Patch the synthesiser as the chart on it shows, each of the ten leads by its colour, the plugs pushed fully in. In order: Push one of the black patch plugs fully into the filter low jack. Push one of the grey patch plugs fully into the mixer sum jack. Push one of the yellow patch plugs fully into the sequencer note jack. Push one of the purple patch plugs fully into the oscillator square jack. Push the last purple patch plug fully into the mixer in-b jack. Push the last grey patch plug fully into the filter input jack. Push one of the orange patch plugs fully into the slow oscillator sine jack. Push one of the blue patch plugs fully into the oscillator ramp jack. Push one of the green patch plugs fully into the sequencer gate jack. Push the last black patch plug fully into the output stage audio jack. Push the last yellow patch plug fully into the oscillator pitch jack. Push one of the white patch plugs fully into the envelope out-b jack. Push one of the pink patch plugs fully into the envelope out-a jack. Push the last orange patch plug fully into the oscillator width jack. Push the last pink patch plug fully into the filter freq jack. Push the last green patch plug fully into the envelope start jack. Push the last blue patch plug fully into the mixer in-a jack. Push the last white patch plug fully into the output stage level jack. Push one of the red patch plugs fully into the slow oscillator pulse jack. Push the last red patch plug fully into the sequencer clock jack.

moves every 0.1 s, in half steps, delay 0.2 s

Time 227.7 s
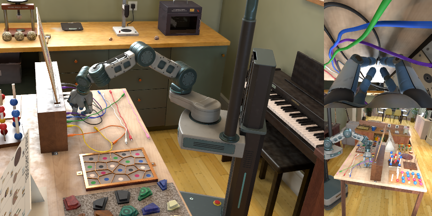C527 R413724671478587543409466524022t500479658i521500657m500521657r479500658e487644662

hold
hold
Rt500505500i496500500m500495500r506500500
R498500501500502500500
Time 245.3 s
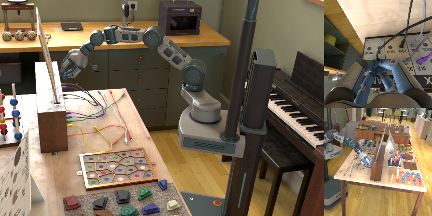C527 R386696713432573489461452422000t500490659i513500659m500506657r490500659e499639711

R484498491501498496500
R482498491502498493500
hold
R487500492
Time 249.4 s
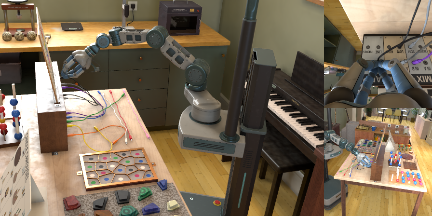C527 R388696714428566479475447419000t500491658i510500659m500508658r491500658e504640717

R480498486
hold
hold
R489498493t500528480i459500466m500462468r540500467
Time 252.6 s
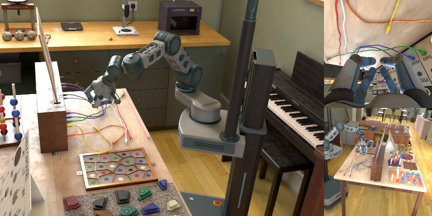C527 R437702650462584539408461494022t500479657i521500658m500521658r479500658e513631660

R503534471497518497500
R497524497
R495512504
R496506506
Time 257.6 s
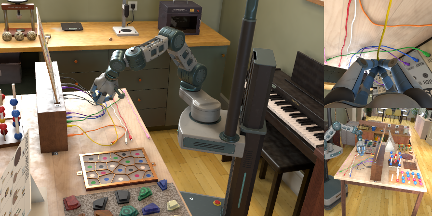C527 R440700658462587530408465483001t500489659i512500660m500509658r492500658e520626672

R497480499500462500500
R497484491500462500500
R497488486499462498500
R498488482500462500500
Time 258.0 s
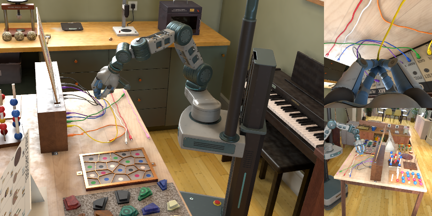C527 R439695661455587518416465458001t500489659i512500660m500509658r492500658e528622680

R497488480500462500500
R494486477498462501500
R490488476498462501500
R484490472500462500500
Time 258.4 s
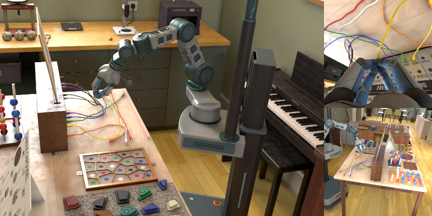C527 R438693657452587506431466436001t500489659i512500660m500509658r492500658e531620684

R467490461500464500500
R448494453499468498500
R426508452499476498500
R414520454498486501500e417542469
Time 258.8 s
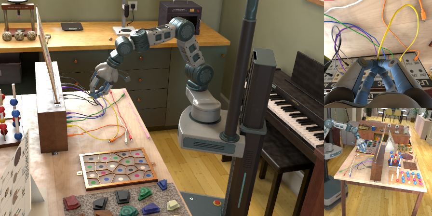C527 R434690650452587492451466420001t500489659i512500660m500509658r492500658e529620686

R424526465499494503500
R444522479
R464512489
R479504495
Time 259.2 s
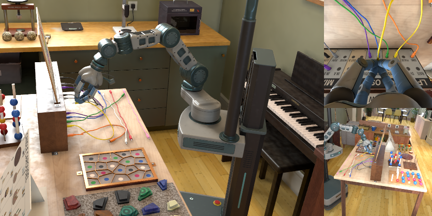C527 R418694640454588486461466414001t500489659i512500660m500509658r492500658e513627680

R491500499500500500500
hold
hold
hold
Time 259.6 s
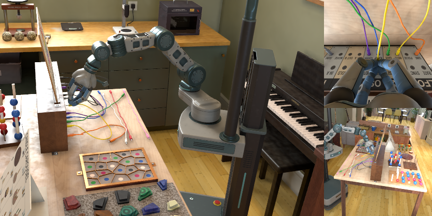C527 R413695639454588486461466414001t500489659i512500660m500509658r492500658e508630678

R497500499499500503500
R493500498
R493500498
R490500497
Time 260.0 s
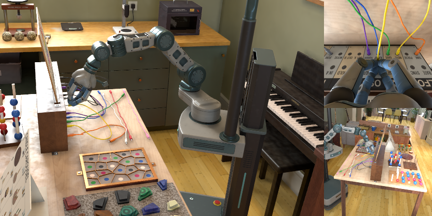C527 R413695638453587485462465414001t500489659i512500660m500509658r492500658e508630678

R490500497
R491500499
hold
hold
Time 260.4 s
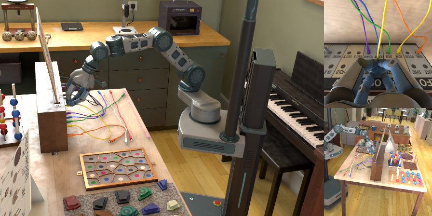C527 R411695638453587485462465414001t500489659i512500660m500509658r492500658e506630678

R498500501
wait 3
R496500499499500503500t500531477i455500462m500460466r541500465
R491500499498500507500t500532476i454500460m500459464r542500463
R491502499496502518500
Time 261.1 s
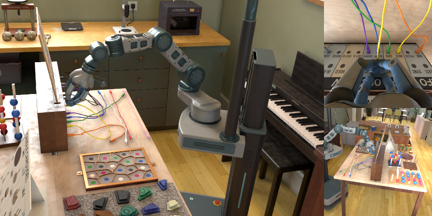C527 R410695638453587485462465414001t500489659i512500660m500509658r492500658e506631678

R496502499491502529500i454500460r542500463
R498498501489500536500
R496500499489500536500
R491500499491500524500
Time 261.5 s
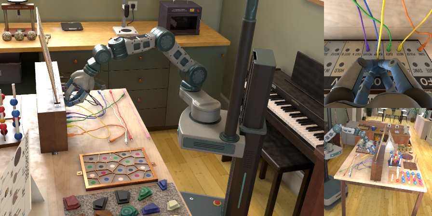C527 R409696637443580483466458416001t500489659i511500659m500508657r492500658e510630679

R487498500
R485498499500500500500
R482496498502500495500
R482498498502502495500
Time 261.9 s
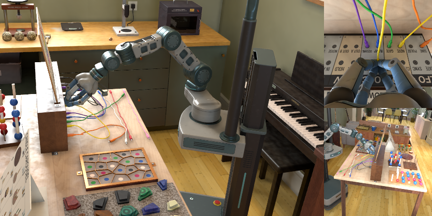C527 R409696637431569478474449418001t500489659i511500659m500508657r492500658e515630681

hold
R485498499
hold
R487498500t500532477i455500461
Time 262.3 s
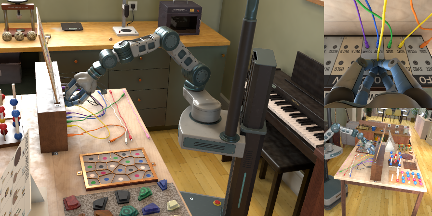C527 R408695637435573480471452417001t500489659i511500659m500508657r492500658e513630680

R494500500t500523484i465500473m500470476r531500475
R499500503t500505494i489500490m500492492r508500492
R501500502t500492498i507500497m500510499r490500499
R503500501t500491500i509500499m500512501r488500501
R508500504t500491501i509500500
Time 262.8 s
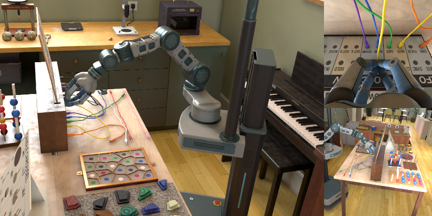C527 R408695637434572480471451418002t500488658i512500659m500509657r491500657e514630680

R514498504t500495501i508500501m500507502r492500502
R523492507t500499500i503500500m500504501
R537484510500498500500t500501500i499500500m500501500r499500500
R560474513500492500500e555476523
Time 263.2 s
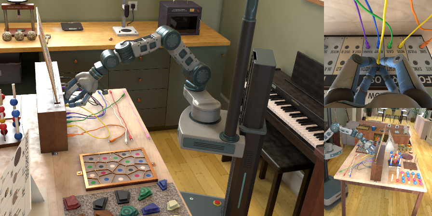C527 R410695638433572480471451418023t500478658i522500657m500520657r480500658e516629681

R579468513501486497500t500501500e572472530
R576476505502476495500
R561492493502466493500
R548504485502462493500
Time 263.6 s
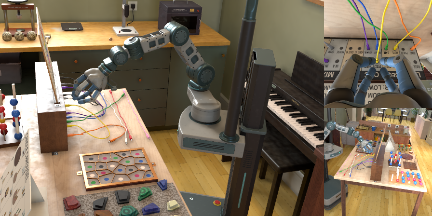C527 R422690640434572477476451416023t500479658i521500657m500521657r479500658e527624685

R543506485504462492500
R541506484504462494500
R541510484504462494500
R541510484504462494500
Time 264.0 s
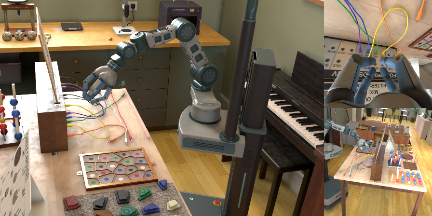C527 R434689637445575463496454412023t500479658i521500657m500521657r479500658e532621690

R541506484502462495500
R539508484502462495500
R541510484505462496500
R540512482505462496500
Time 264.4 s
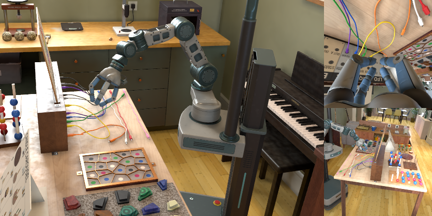C527 R443691633460578452519456412023t500479658i521500657m500521657r479500658e531621693

R542514481505464496500
R541518484505464496500
R543522483506462498500
R541526484506462498500
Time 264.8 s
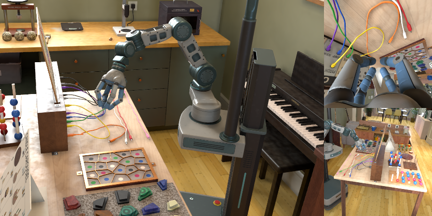C527 R452694630476581446541458419023t500479658i521500657m500521657r479500658e529621693

R542530486506464498500e480516492
R543532483506464498500e486518490
R545534482506464500500
R543534479506462500500
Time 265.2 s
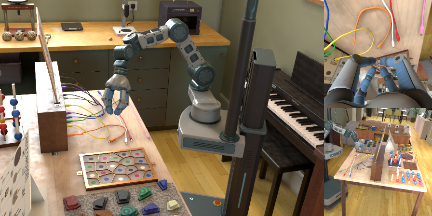C527 R461699626491583445561461431023t500479658i521500657m500521657r479500658e525624692

R543536477506464500500
R534536476506474500500
R524530477504482499500
R513522483
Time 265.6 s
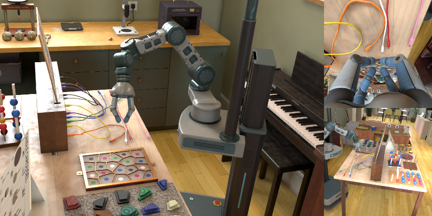C527 R471707622506586449578464448023t500479658i521500657m500521657r479500658e522626689

R503514490500498500500
R502504493
R501502496
hold
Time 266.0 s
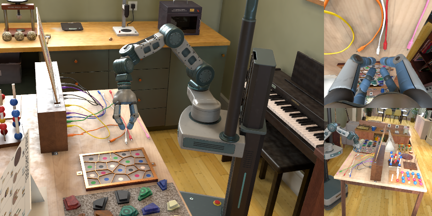C527 R475712618510587451582465454023t500479658i521500657m500521657r479500658e519628686

hold
hold
R499516498500504500500
R500534494503506501500
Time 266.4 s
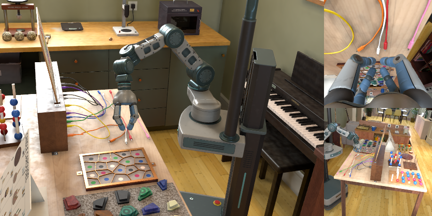C527 R475712618510587451582465454023t500479658i521500657m500521657r479500658e519628686

R500546494503508501500
R498550494503508501500
R499536498
R500520500500502500500
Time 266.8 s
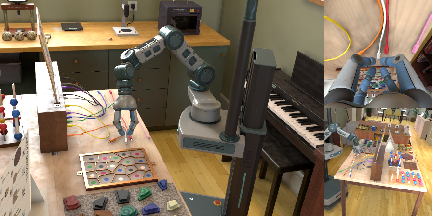C527 R474720617508587452580466450023t500479658i521500657m500521657r479500658e519629684

R500508500
R500506500
hold
R503502501
